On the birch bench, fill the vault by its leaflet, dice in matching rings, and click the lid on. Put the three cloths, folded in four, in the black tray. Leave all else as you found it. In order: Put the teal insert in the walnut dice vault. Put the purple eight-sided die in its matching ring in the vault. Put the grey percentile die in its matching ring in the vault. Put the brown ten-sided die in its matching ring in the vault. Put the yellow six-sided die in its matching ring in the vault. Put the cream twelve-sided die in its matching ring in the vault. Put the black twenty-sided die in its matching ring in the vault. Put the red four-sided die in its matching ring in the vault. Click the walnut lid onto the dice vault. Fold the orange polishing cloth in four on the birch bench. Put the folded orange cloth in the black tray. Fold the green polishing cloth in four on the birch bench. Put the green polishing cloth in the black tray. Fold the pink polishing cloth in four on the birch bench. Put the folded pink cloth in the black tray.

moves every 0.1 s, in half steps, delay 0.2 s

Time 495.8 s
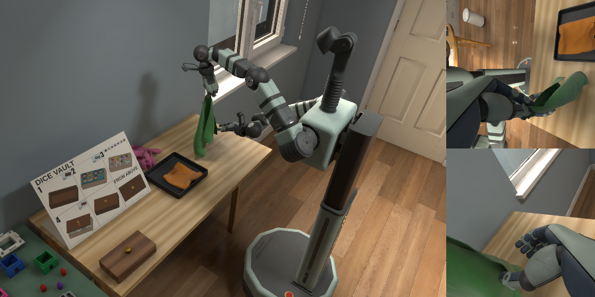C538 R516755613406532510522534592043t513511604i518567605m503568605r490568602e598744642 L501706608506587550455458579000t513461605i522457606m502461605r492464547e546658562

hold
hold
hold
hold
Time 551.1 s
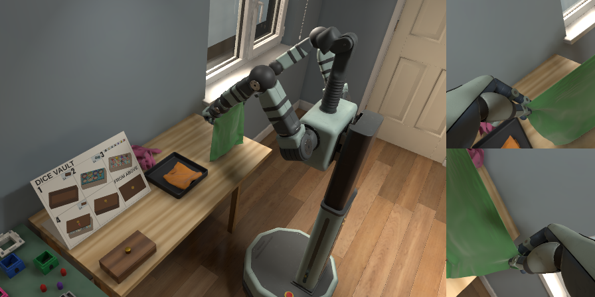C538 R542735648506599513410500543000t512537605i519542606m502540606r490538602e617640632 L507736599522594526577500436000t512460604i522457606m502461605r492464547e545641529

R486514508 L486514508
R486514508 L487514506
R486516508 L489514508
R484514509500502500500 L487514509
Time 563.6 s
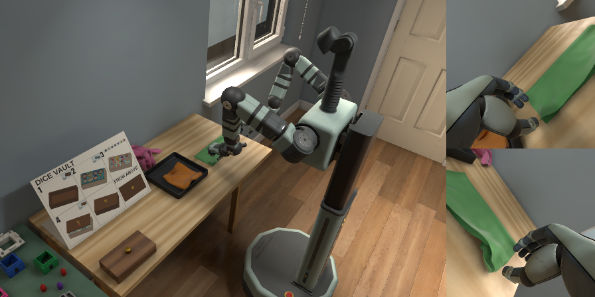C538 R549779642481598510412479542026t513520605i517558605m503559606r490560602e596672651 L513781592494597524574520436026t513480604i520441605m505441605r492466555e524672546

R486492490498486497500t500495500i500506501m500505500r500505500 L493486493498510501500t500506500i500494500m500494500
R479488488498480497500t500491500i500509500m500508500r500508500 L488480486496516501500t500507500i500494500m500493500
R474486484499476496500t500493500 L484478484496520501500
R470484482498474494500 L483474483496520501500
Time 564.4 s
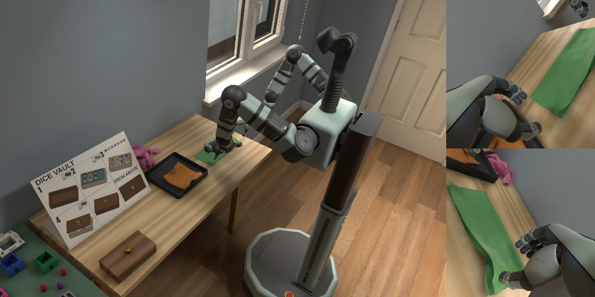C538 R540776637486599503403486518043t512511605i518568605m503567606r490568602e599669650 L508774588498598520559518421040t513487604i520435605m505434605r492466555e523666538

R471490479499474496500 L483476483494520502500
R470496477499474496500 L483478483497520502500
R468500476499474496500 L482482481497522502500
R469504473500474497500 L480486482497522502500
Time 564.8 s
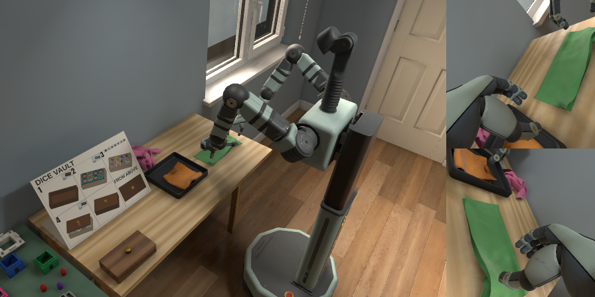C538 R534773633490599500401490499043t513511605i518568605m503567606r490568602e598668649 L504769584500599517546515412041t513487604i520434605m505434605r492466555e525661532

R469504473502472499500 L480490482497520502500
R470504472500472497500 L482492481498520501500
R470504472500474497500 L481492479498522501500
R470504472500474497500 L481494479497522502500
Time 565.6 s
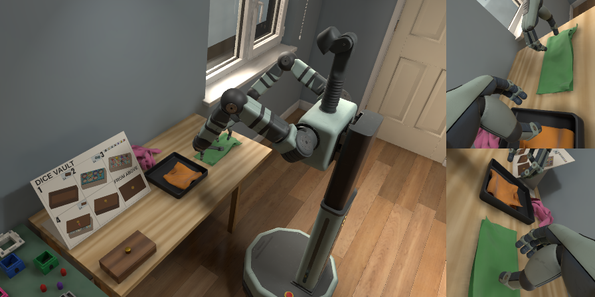C538 R520776621495600498409495460043t513511605i518568605m503567606r490568602e589674643 L495765576501599513516513402041t513487604i520435605m505434605r492466555e523662524

R470504472500474497500 L482494481500520503500
R470504475500472497500 L482494481498520504500
R470508475500474497500 L482494481497522502500
R470516475502474499500 L480494482497522502500
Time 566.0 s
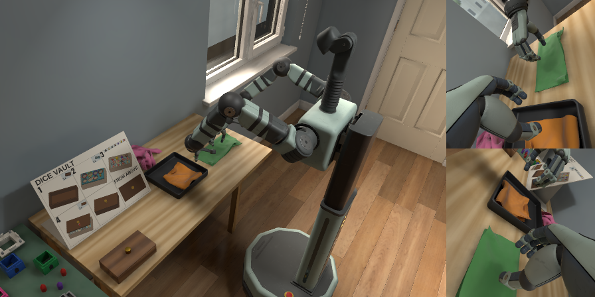C538 R513777615498600499418498442043t513511605i518568605m503567606r490568602e584679638 L490764572502599512501512401041t513487604i520434605m505434605r492466555e521664522

R470526472502476499500 L480494482498522501500
R472540471503476498500 L482494481498520501500
R474550470503478498500 L483494483497520502500
R480544475502484499500 L486494488500516503500
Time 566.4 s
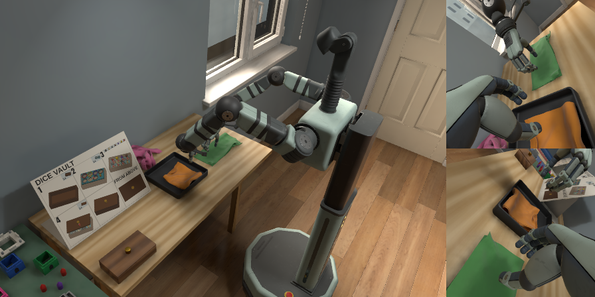C538 R506781609501600500431501428043t513511605i518568605m503567606r490568602e579689633 L485764568502599510484510402041t513487604i520434605m505434605r492466555e519667521

R487532485500490500500 L491496491498512501500
R495516493
hold
R504498502501500502500
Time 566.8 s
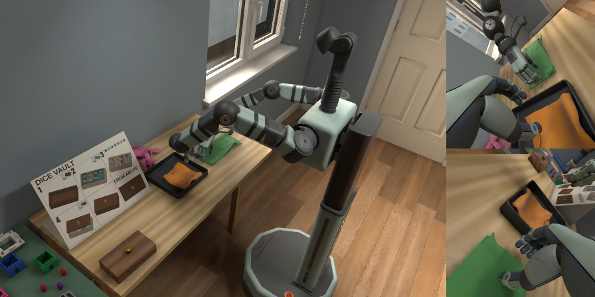C538 R501790604502600501439502421043t513511605i518568605m503567606r490568602e576704627 L482763565502600508474509404041t513487604i520434605m505434605r492466555e518671519

hold
hold
hold
R504496499
R506496501 L504498502
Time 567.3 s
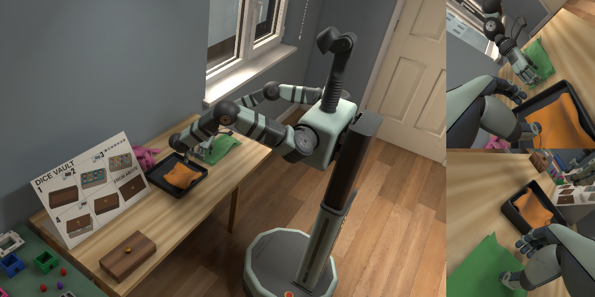C538 R501790604502600502439502420043t513511605i518568605m503567606r490568602e575705626 L482763565502600508474508404041t513487604i520434605m505434605r492466555e517671520

hold
hold
hold
R501502502
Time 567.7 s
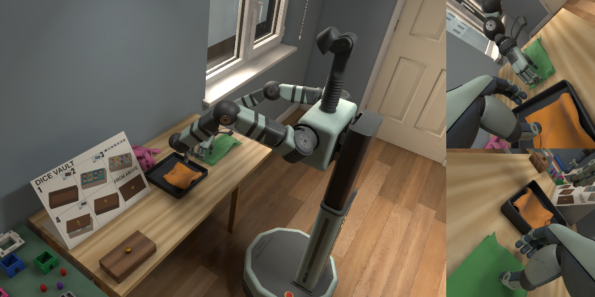C538 R501790604501600502439502420043t513511605i518568605m503567606r490568602e575705627 L482763565502600508474508404041t513487604i520434605m505434605r492466555e517671520

R500508503500498500500
R500514503
R499518506500498500500
R499516506
R502510503
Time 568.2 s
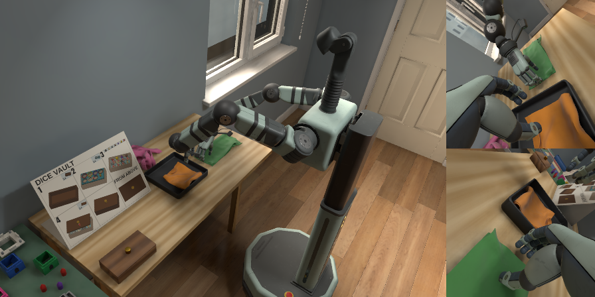C538 R501792605502600502440502420043t513511605i518568605m503567606r490568602e575708626 L482763565502600508474508404041t513487604i520434605m505434605r492466555e517671520

R503502500
hold
hold
R504498499
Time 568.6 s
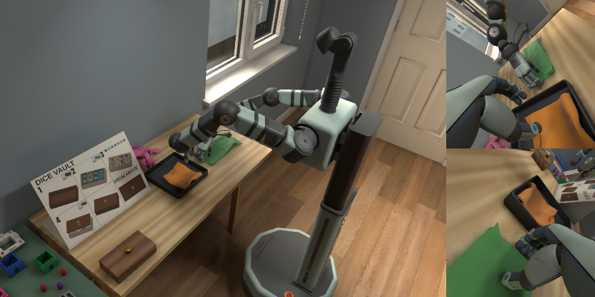C538 R500795605502600502441502420043t513511605i518568605m503567606r490568602e576713625 L482763565502600508474508404041t513487604i520434605m505434605r492466555e517671520

hold
R504502499
R504504499
R506506501
R506506501
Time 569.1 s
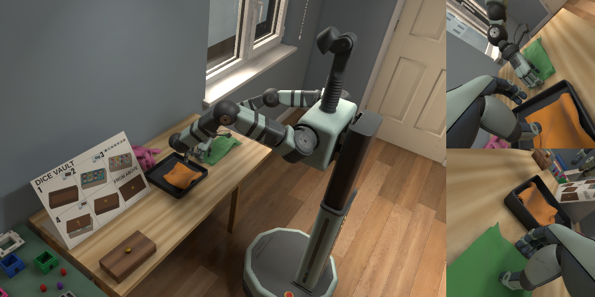C538 R500795605502600502441502420043t513511605i518568605m503567605r490568602e576713625 L482763565502600508474508404041t513487604i520435605m505434605r492466555e517671520

Rm500501500
hold
hold
R506506501 L503498500
hold
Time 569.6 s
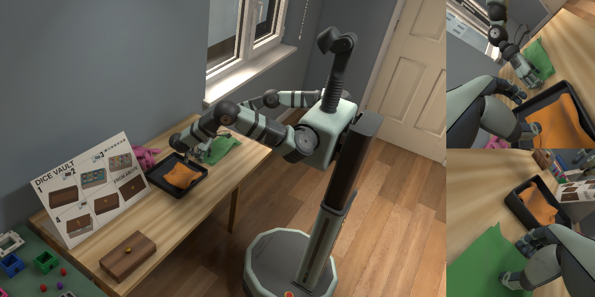C538 R500795605501600502441502419044t513511604i518568605m503567605r490568602e576715625 L482763565502600508474508404041t513487604i520434605m505434605r492466555e517671520

hold
Rm500502501
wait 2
R506506501498500501500
R507506503497500502500
R508506501497500502500t499500500
R508506501495500503500
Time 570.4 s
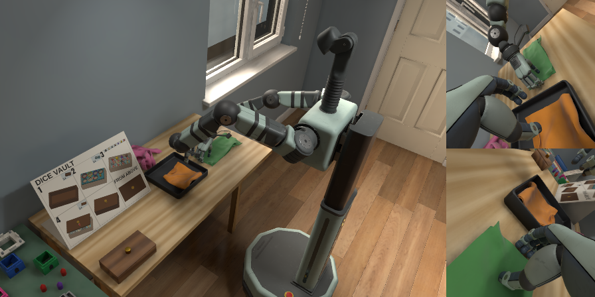C538 R499795605501600501441501419044t513511604i518568605m503567605r490568602e576715625 L483763565502600508474509404041t513487604i520434605m505434605r492466555e517671520

hold
Rt499500500m500499500
hold
R506506501m500499499
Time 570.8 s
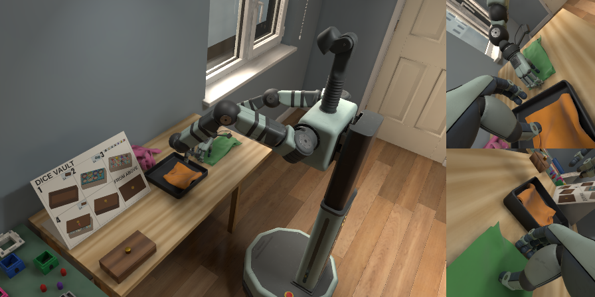C538 R500795605499600499441499419044t513511604i518568605m503568606r490568602e576714626 L482763565502600508474509404041t513487604i520434605m505434605r492466555e517671520

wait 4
R506506501502500499500
R504506499503500498500
R504506499505500497500
Rt498500501
R507506500502500499500
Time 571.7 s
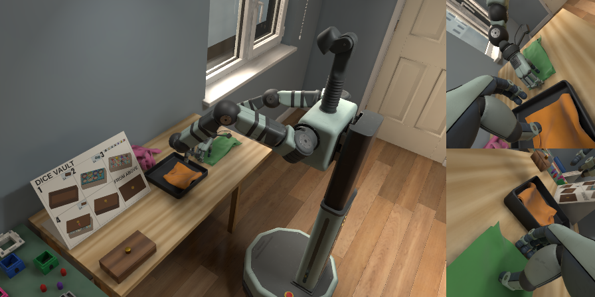C538 R500795605500600501441501419044t513511604i518568605m503568605r490568602e576715625 L482763565502600508474508404041t513487604i520434605m505434605r492466555e517671520

hold
hold
hold
hold
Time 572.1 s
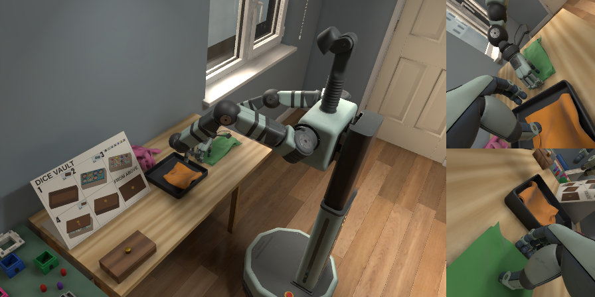C538 R500795605501600503441503420044t512511605i517567605m503568605r490568602e576714624 L482763565502600508474509404041t513487604i520434605m505434605r492466555e517671520

R506506501t499500499
R506506501500500497500
R506506501502500496500
R506506501503500498500
R508506501503500498500t501500500
R508506501m500501501
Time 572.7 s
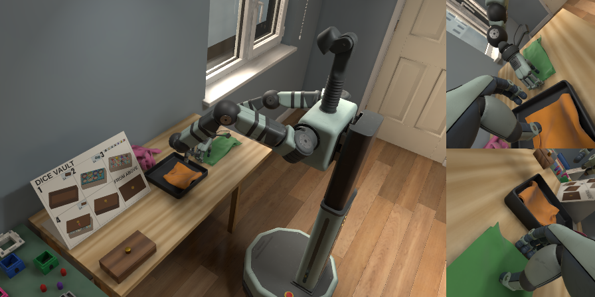C538 R499795605503600503441504419043t512511604i518567605m503567605r490568602e576715623 L482763565502600508474508404041t513487604i520434605m505434605r492466555e517671520

hold
Ri501501500
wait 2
Rt500504500i500497500m500497500r500497500
R511506505t500507500i500493500m500493500r500493500
R512504506500500500500t500510500i499490500m500490500r500490500
R513504508t500511500i500488500m500489500r500489500
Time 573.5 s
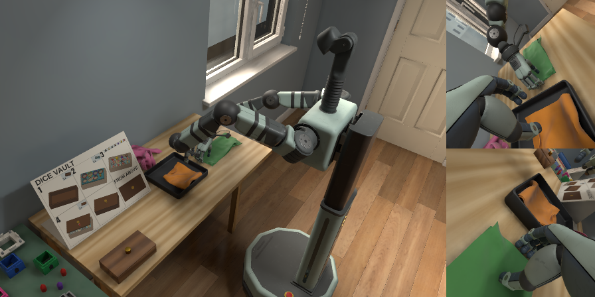C538 R499795605503600504441505419043t513511604i518567605m504567605r490567602e576715623 L482763565502600508474509404041t513487604i520434605m505434605r492466555e517671520

R511504509t500510500i500488500r500496500
R511504509t500505499i500497499m500499500r500496500
R510504508t501512497i499494498m500497499r500495500
R510504508t501516495i499492498m500494499r500494500
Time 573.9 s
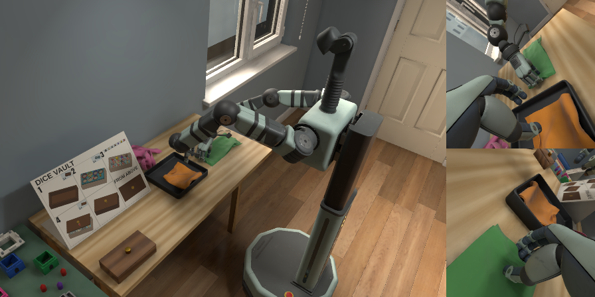C538 R500795606502600503441504419021t513523605i518557606m504556605r490556602e576713625 L482763565502600508474508404041t513487604i520434605m505434605r492466555e517671520

R512504506i500492498
R511502505i500495499r500497500
R509502506t501505498i500495499m500497499r500497500
R510504508t501505498
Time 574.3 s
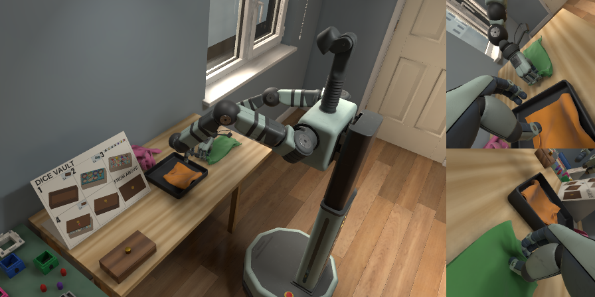C538 R501796607502600504441504419002t513536601i517550604m504551604r490551602e576712626 L482763565502600508474508404041t513487604i520434605m505434605r492466555e517671520

R510504508m500497500
Rt500503499i500496499r500499500
Rt500500501i500498500m500498500r500499500
Rt500498501i500499500m500499500
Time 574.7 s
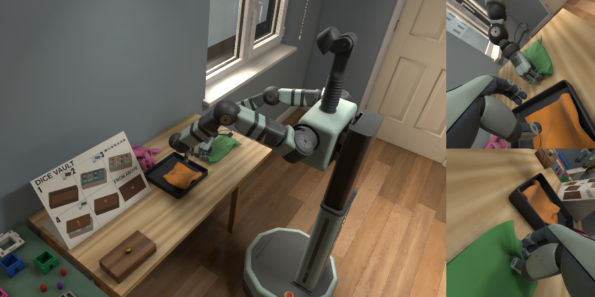C538 R502796608502600504441504419001t513536601i517549604m503550604r490548602e576712627 L482763565502600508474509404041t513487604i520434605m505434605r492466555e517671520

Rt500497501r500499500
Rt500497501i500500501r500498500
Rt500496502i500501501m500500501
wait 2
Rr500499500
R503498500500500500500t500499500i500499500m500499500
R506500501t500504499i500497499m500498499
R507502503t501510497i500494498m500496499
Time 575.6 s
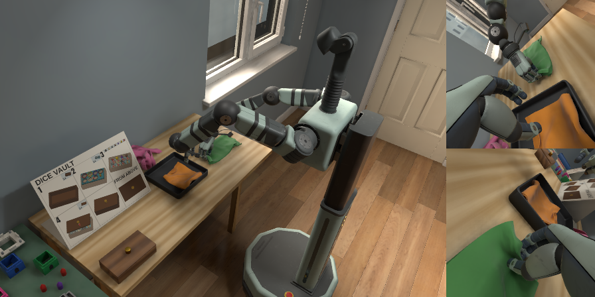C538 R502795608502600504441504419004t513533603i518549605m503549605r490545602e576712627 L482763565502600508474509404041t513487604i520434605m505434605r492466555e517671520

R508502504502500499500t501513495i500492497m500496498
R506502501t501512495r500499500
Rm500496498
hold
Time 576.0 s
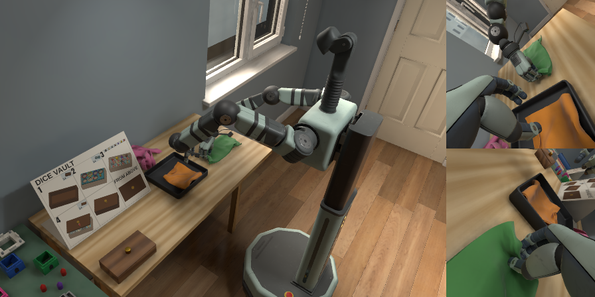C538 R502795609502600504441505419000t513535603i518548605m503547605r490544602e576711627 L482763565502600508474508404041t513487604i520434605m505434605r492466555e517671520

hold
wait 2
R507496500498502501500
R508488501497502502500
R508480504495500503500
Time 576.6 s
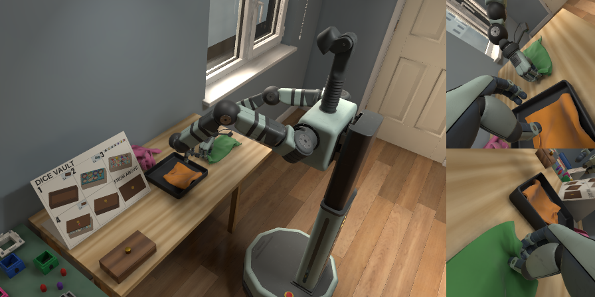C538 R502796608503600504441505419000t513535603i518548605m503547604r490544602e576711627 L482763565502600508474509404041t513487604i520434605m505434605r492466555e517671520

R509472506495500503500
R512470506495500503500
R513472508495500503500
R512474511
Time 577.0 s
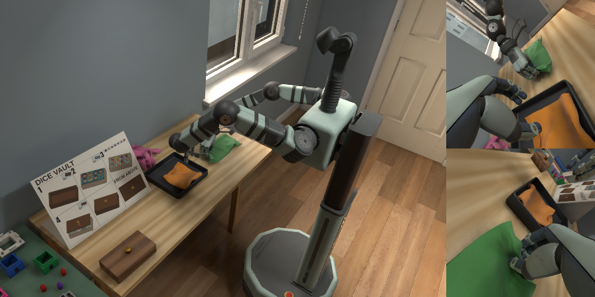C538 R503792609501600501441501420000t514535603i518548605m503547604r490544602e576707629 L482763565502600508474508404041t513487604i520434605m505434605r492466555e517671520

R512474511497500502500
R512474511
R514476512497500502500
R511480509
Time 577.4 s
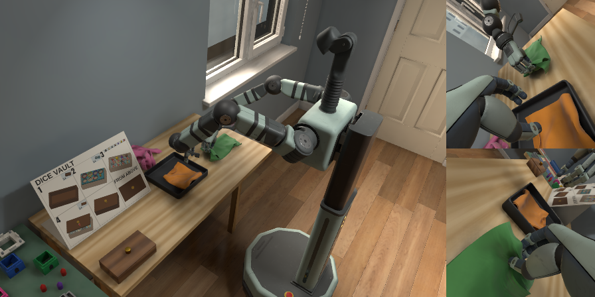C538 R505787611499600498441498420000t513535603i518548605m503547604r490544602e578700633 L482763565502600508474508404041t513487604i520434605m505434605r492466555e517671520

R509486506
hold
hold
R503498500
